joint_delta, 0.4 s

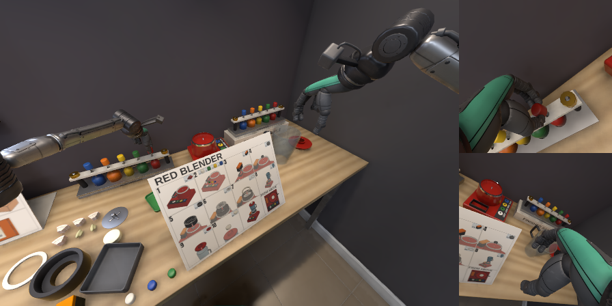R joints 85 61 -57 111 76 -84 31, 497 -218 367, -1 1 -100, 97 26 -1, 63, tips 15 7 125, 24 85 125, 6 85 125, -10 40 66, -22 39 59. L joints 87 43 -98 57 63 -52 54, 678 374 136, 1 -1 -100, -90 -43 0, 17, tips 15 -30 124, 23 -62 125, 6 -63 125, -10 -43 56, -22 -42 51. Torso joints 323. Base. Head 0 36. Camera 111 0 571, 78 0 -63, 0 -100 0

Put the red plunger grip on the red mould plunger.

R500500500500500500500501t500500500i500500500m500500500r500500500l500500500 L499499500499500501500504t500502500i500498500m500498500r500500500l500500500 B500500500 E499499
